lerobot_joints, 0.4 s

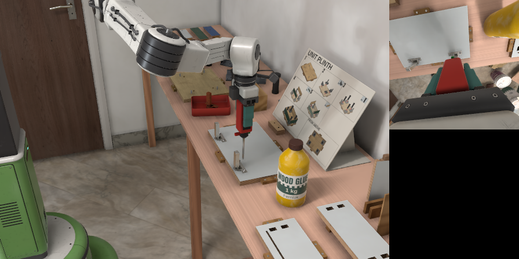R joints 86 86 -113 132 71 -76 -132, 674 -198 180, 0 -2 -100, 3 -100 2, 46. Torso joints 553. Camera 204 -1327 864, 23 83 -51, 96 -28 -3
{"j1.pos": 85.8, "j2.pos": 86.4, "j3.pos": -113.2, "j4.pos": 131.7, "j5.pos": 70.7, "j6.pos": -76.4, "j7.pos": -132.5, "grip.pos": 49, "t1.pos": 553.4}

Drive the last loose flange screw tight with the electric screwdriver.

{"j1.pos": 85.1, "j2.pos": 85.9, "j3.pos": -114.8, "j4.pos": 133.8, "j5.pos": 68.7, "j6.pos": -76.4, "j7.pos": -129.3, "grip.pos": 39, "t1.pos": 553.7}
